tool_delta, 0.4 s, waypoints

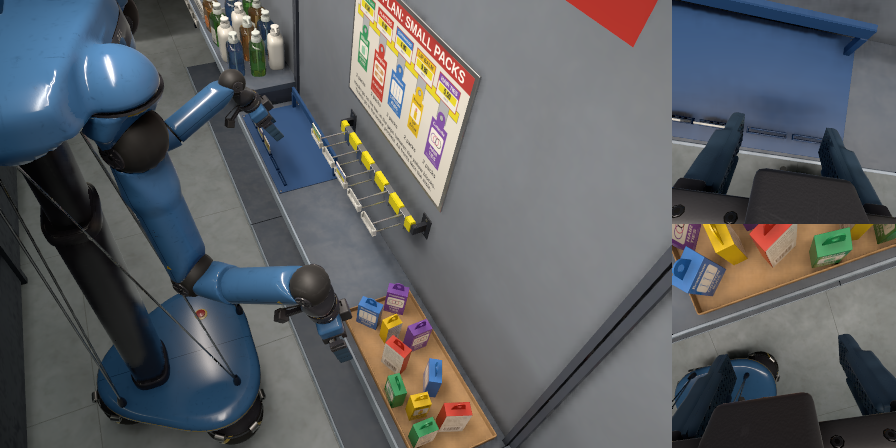R 49 1001 543, 28 96 7, 25 0 -97, 94. L -149 1043 1285, 47 86 19, 39 -1 -92, 69. Base. Camera 1988, 3 76 65, 100 -4 0

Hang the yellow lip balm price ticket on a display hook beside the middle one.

R500500500 L444409576501498500500 B500500500
